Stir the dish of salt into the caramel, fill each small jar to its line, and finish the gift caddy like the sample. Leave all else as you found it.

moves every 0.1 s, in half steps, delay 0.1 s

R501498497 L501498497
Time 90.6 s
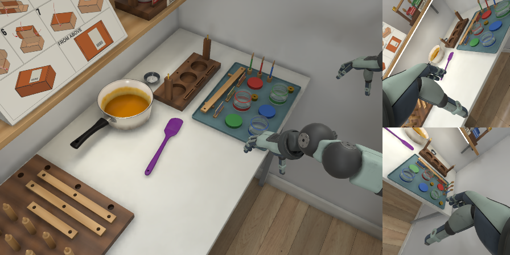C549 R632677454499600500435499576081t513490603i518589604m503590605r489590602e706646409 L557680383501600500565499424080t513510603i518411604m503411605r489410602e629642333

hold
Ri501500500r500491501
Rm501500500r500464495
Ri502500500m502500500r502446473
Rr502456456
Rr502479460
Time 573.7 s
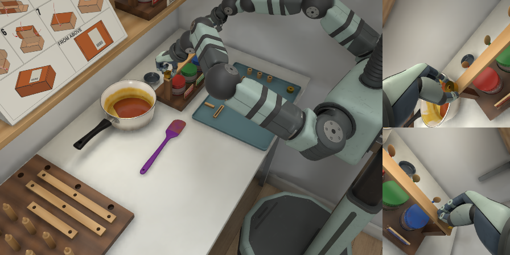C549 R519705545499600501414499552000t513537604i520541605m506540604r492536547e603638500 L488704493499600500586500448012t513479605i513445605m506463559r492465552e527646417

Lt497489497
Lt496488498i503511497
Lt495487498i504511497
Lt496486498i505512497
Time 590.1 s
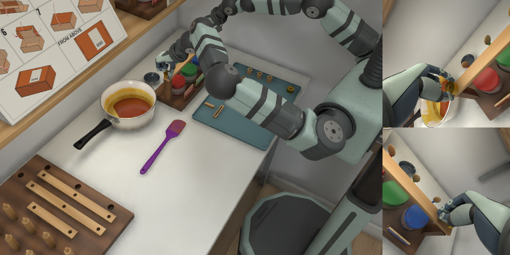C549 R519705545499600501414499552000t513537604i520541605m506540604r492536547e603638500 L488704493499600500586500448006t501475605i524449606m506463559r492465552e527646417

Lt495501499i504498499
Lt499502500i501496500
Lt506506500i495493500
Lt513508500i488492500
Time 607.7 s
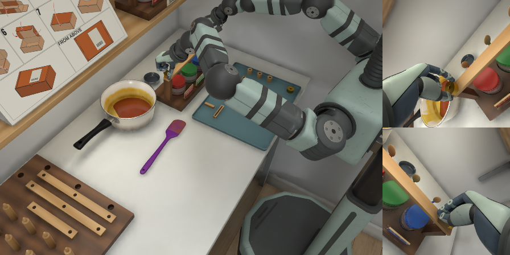C549 R519705545499600501414499552000t513537604i520541605m506540604r492536547e603638500 L488704493499600500586500448006t499474605i525449606m506463559r492465552e527646417

Lt501504500i499495500
Lt508508500i491492500
Lt515508500i486492500
Lt515506500i487495500
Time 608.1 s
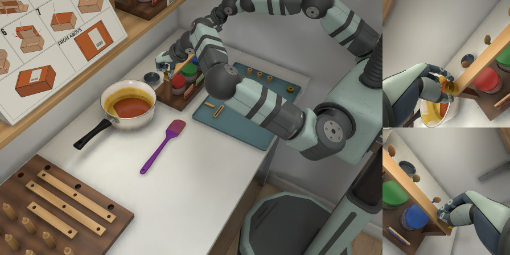C549 R519705545499600501414499552000t513537604i520541605m506540604r492536547e603638500 L488704493499600500586500448013t502479605i523443606m506463559r492465552e527646417

Lt509499499i492502499
Lt504492499i498508499
Lt501487498i501513498
Lt498488498i501512498
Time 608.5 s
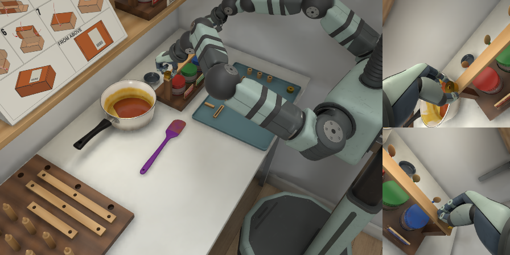C549 R519705545499600501414499552000t513537604i520541605m506540604r492536547e603638500 L488704493500600500586500448013t513480605i513444605m506463559r492465552e527646417

hold
Lt497489498i502510497
Lt497488498i504510497
Lt496487498i505511497
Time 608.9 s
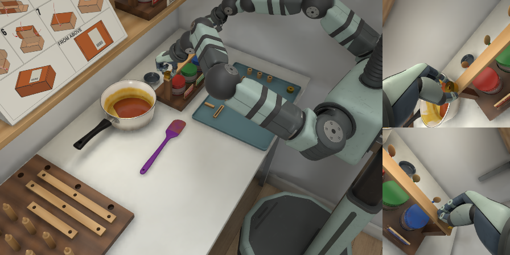C549 R519705545499600501414499552000t513537604i520541605m506540604r492536547e603638500 L488704493499600500586500448012t512479605i512445606m506463559r492465552e527646417

Lt496486498i505511497
Lt497485498i504512497
Lt498485498i503513497
Lt499485498
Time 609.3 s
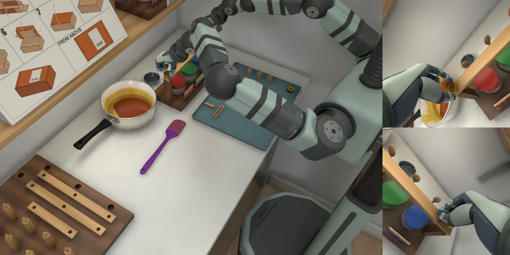C549 R519705545499600501414499552000t513537604i520541605m506540604r492536547e603638500 L488704493500600500586500448009t504476605i521447606m506463559r492465552e527646417

Lt496496500i503503500
Lt495499500i503500500
Lt496501499i504498500
Lt499503500i501496500
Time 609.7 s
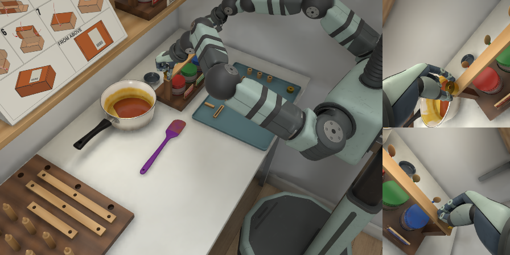C549 R519705545499600501414499552000t513537604i520541605m506540604r492536547e603638500 L488704493499600500586500448006t497474605i527449606m506463559r492465552e527646417

Lt506507500i495493500
Lt513508500i488492499
Lt515506500i485494500
Lt512502500i490499500
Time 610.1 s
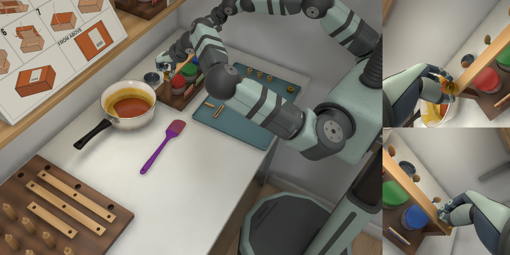C549 R519705545499600501414499552000t513537604i520541605m506540604r492536547e603638500 L488704493499600500586500448015t505480605i520441605m506463559r492465552e527646417

Lt506495499i496506499
Lt502489498i500512498
Lt500487498i501512498
Lt498489498i501510498
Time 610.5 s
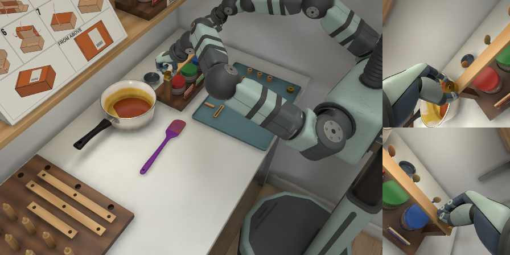C549 R519705545499600501414499552000t513537604i520541605m506540604r492536547e603638500 L488704493500600500586500448013t513479605i513444605m506463559r492465552e527646417

Lt497489498i502510498
Lt497488497i503510497
Lt496488498i504511497
Lt496487498i505511497
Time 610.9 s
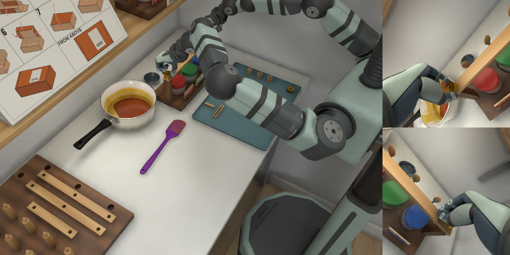C549 R519705545499600501414499552000t513537604i520541605m506540604r492536547e603638500 L488704493499600500586500448012t511479605i514445605m506463559r492465552e527646417

Lt496485498i504512497
Lt497485498i503512497
Lt498485498i501513497
Lt501485498
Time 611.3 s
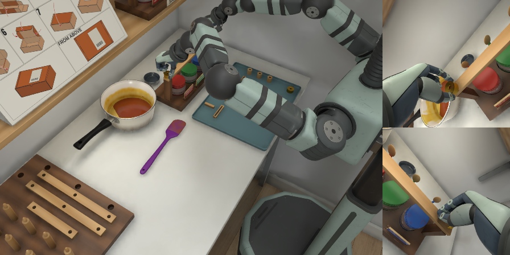C549 R519705545499600501414499552000t513537604i520541605m506540604r492536547e603638500 L488704493499600500586500448008t503476605i522447606m506463559r492465552e527646417

Lt496498500i504501500
Lt495500499i505498499
Lt496502500i503497500
Lt502505500i498494500
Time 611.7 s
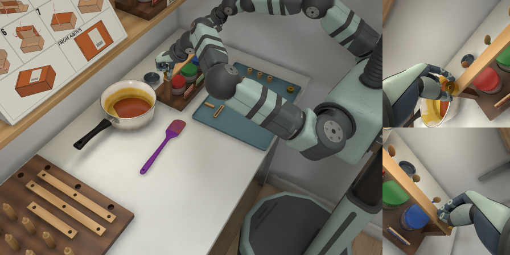C549 R519705545499600501414499552000t513537604i520541605m506540604r492536547e603638500 L488704493499600500586500448006t497474605i527448605m506463559r492465552e527646417

Lt510508500i490492500
L503500501t515507500i485493500
Lt514504500i488497500
Lt509498499i494503499
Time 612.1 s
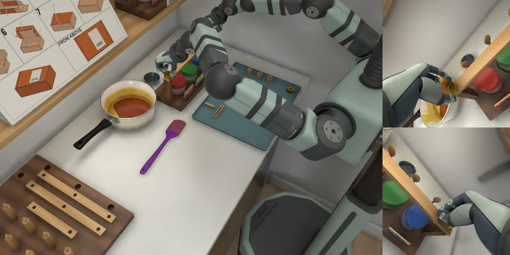C549 R519705545499600501414499552000t513537604i520541605m506540604r492536547e603638500 L488704493499600500586500448017t508481605i516440606m506463559r492465552e527646417

Lt504491499i499510499
Lt501487498i501513498
Lt498488498i501511498
hold
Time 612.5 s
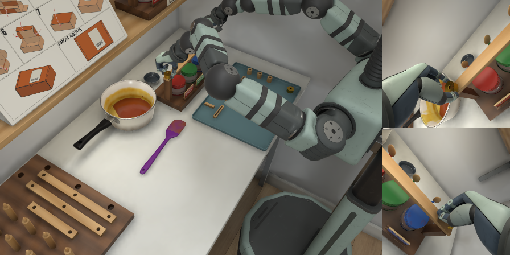C549 R519705545499600501414499552000t513537604i520541605m506540604r492536547e603638500 L488704493499600500586500448012t513479605i513445605m506463559r492465552e527646417

Lt497489497i502510497
Lt497488497i504511497
Lt496487498i505511497
Lt495486498i505512497
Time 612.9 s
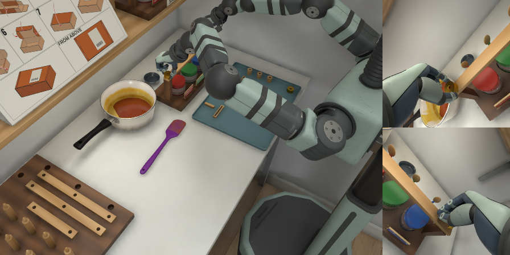C549 R519705545499600501414499552000t513537604i520541605m506540604r492536547e603638500 L488704493499600500586500448012t511479605i514445605m506463559r492465552e527646417

Lt496485498i504512497
Lt498485498i502513497
Lt500485498
Lt496497500i503502500
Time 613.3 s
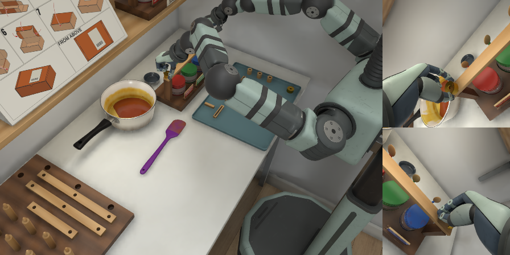C549 R519705545499600501414499552000t513537604i520541605m506540604r492536547e603638500 L488704493499600500586500448007t502475605i523448606m506463559r492465552e527646417

Lt495499500i504499500
Lt495501499i504498499
Lt500504500i500496500
Lt507507500i494493500
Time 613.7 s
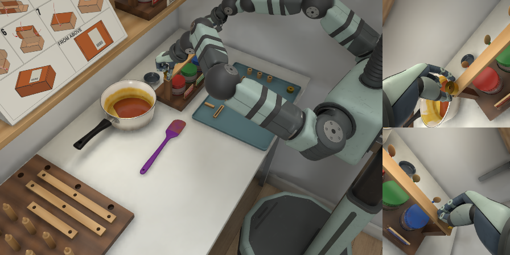C549 R519705545499600501414499552000t513537604i520541605m506540604r492536547e603638500 L488704493499600500586500448006t497474605i527448605m506463559r492465552e527646417

Lt514508500i487492500
Lt515506500i486494500
Lt511501500i491500500
Lt505493499i497507499
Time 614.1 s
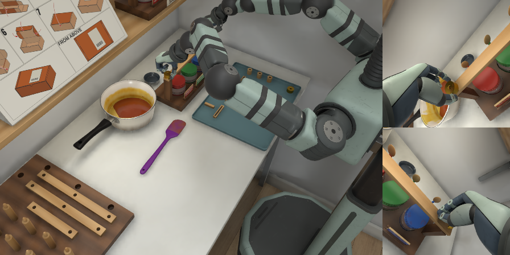C549 R519705545499600501414499552000t513537604i520541605m506540604r492536547e603638500 L488704493499600500586500448018t510482605i514439605m506463559r492465552e527646417

Lt502488498i501513498
Lt498488498i501513498
Lt498489498i501510498
Lt497489498i502510498
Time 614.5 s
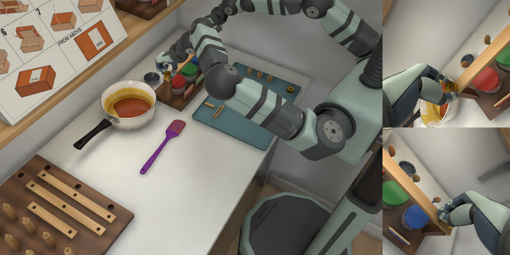C549 R519705545499600501414499552000t513537604i520541605m506540604r492536547e603638500 L488704493499600500586500448012t512479605i513445606m506463559r492465552e527646417

Lt497488498i504510497
Lt496487498i504511497
Lt496486498i505511497
Lt497485498i504512497
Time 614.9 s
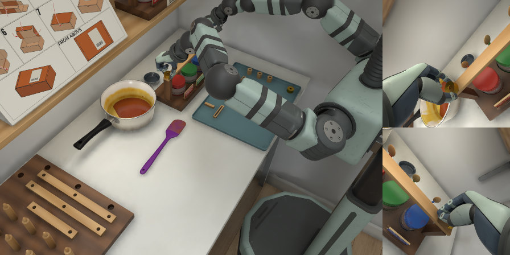C549 R519705545499600501414499552000t513537604i520541605m506540604r492536547e603638500 L488704493499600500586500448011t508478605i516445606m506463559r492465552e527646417

Lt498485498i503513497
Lt499485498
Lt496496500i503503500
Lt495498499i503500499
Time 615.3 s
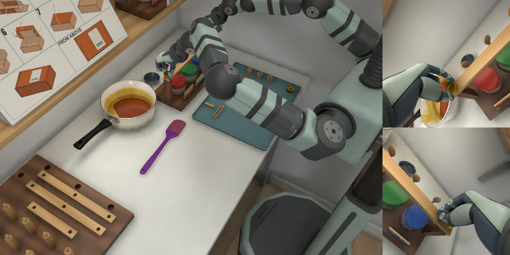C549 R519705545499600501414499552000t513537604i520541605m506540604r492536547e603638500 L488704493499600500586500448006t501475605i524449606m506463559r492465552e527646417

Lt495500499i504498500
Lt498502500i502497500
Lt504506500i496494500
Lt511508501i489493500
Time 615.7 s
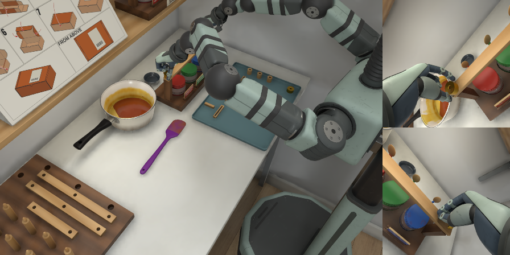C549 R519705545499600501414499552000t513537604i520541605m506540604r492536547e603638500 L488704493499600500586500448008t496475605i527447606m506463559r492465552e527646417

Lt515507500i485494500
Lt513503500i489498500
Lt508496499i495504499
Lt503490498i500510498
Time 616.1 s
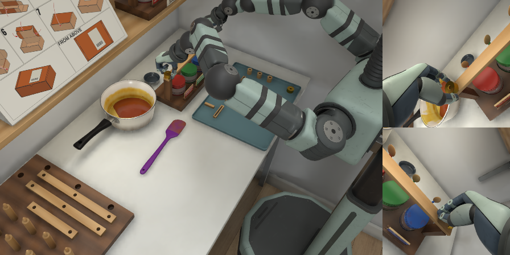C549 R519705545499600501414499552000t513537604i520541605m506540604r492536547e603638500 L488704493499600500586500448017t510482605i513440606m506463559r492465552e527646417

Lt501487498i501513498
Lt498489498i501511498
Li502510498
Lt497489497i503510497
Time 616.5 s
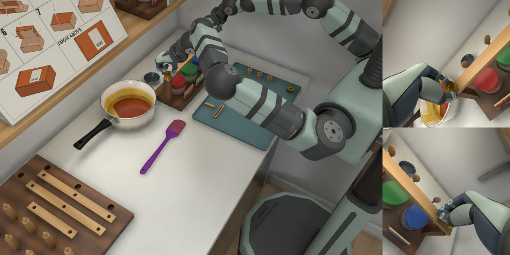C549 R519705545499600501414499552000t513537604i520541605m506540604r492536547e603638500 L488704493499600500586500448012t512479605i512445606m506463559r492465552e527646417

Lt496488497i504510497
Lt496487498i505511497
Lt496486498i505512497
Lt497485498
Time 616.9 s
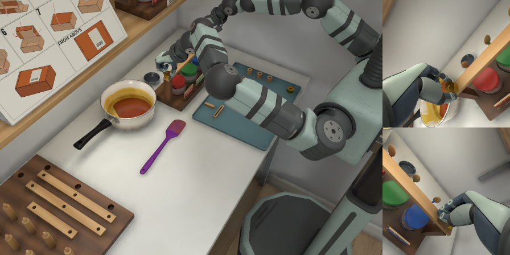C549 R519705545499600501414499552000t513537604i520541605m506540604r492536547e603638500 L488704493499600500586500448011t507478605i518446606m506463559r492465552e527646417

Lt498485498i501512497
Lt500485499i499512497
Lt496497500i504502500
Lt495500499i505499500
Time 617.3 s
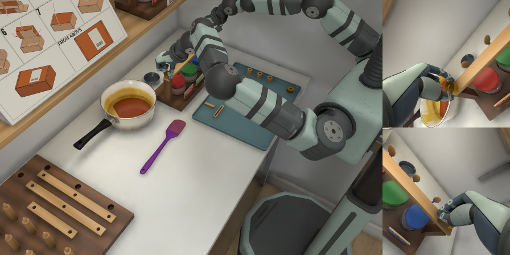C549 R519705545499600501414499552000t513537604i520541605m506540604r492536547e603638500 L488704493499600500586500448005t500474605i524449606m506463559r492465552e527646417

Lt497501499i504498499
Lt501505500i499495500
Lt509508500i492492500
Lt515508500i486492500
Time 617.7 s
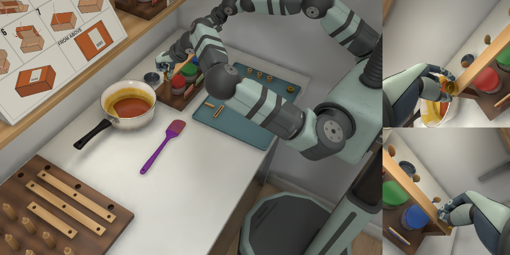C549 R519705545499600501414499552000t513537604i520541605m506540604r492536547e603638500 L488704493499600500586500448007t497475605i528447605m506463559r492465552e527646417

Lt515505500i487495500
Lt509499500i492502500
Lt504492499i498508499
Lt501487498i501513498
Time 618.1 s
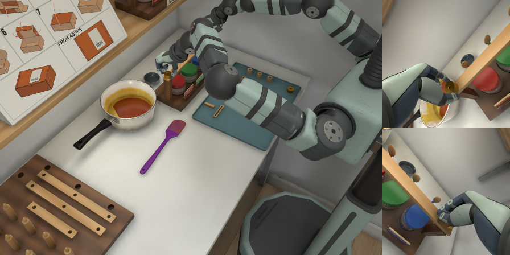C549 R519705545499600501414499552000t513537604i520541605m506540604r492536547e603638500 L488704493499600500586500448016t513481605i513441606m506463559r492465552e527646417

Lt498488498i501512498
hold
Lt497489497i502510497
Lt497488498i504510497
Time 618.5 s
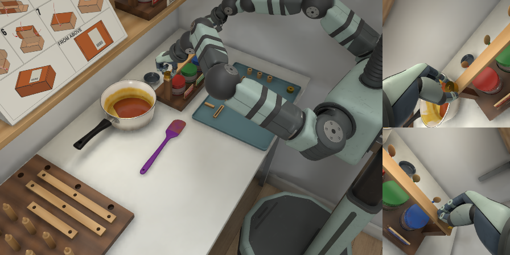C549 R519705545499600501414499552000t513537604i520541605m506540604r492536547e603638500 L488704493499600500586500448012t512479605i512445606m506463559r492465552e527646417

Lt496487498i505511497
Lt496486498i505511497
Lt496485498i503512497
Lt498485498i502513497
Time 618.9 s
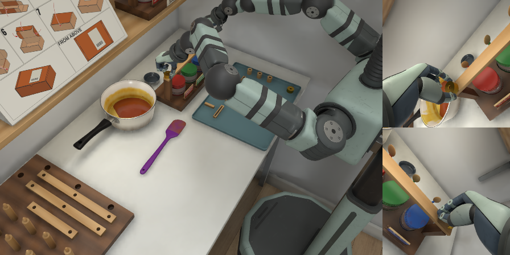C549 R519705545499600501414499552000t513537604i520541605m506540604r492536547e603638500 L488704493500600500586500448010t506477605i519446606m506463559r492465552e527646417

Lt499485498
Lt496496500i504503500
Lt495499499i504500499
Lt495500499i504498499
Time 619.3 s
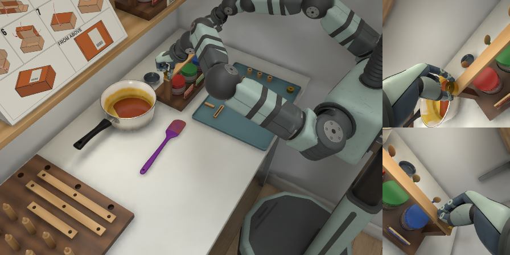C549 R519705545499600501414499552000t513537604i520541605m506540604r492536547e603638500 L488704493499600500586500448006t499475605i525449606m506463559r492465552e527646417

Lt499503500i501496500
Lt506507500i495493500
Lt513508500i488492500
Lt516507500i486494500
